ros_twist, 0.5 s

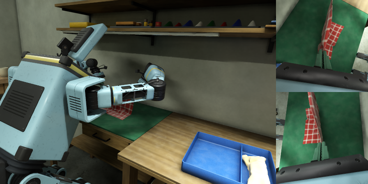R 570 -215 165, -8 47 -88, 99 16 -1, 2. L 521 52 166, 8 -48 -87, -99 -17 0, 2. Base. Camera -514 -824 513, 84 46 -27, 49 -87 5

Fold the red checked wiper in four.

right_twist: {linear: {x: 0.048, y: 0.008, z: -0.039}, angular: {x: -0.08, y: -0.01, z: 0.01}}
right_gripper: {position: 0.003}
left_twist: {linear: {x: 0.050, y: 0.006, z: -0.039}, angular: {x: 0.10, y: 0.02, z: 0.01}}
left_gripper: {position: 0.004}
cmd_vel: {linear: {x: 0.000, y: 0.000}, angular: {z: 0.000}}
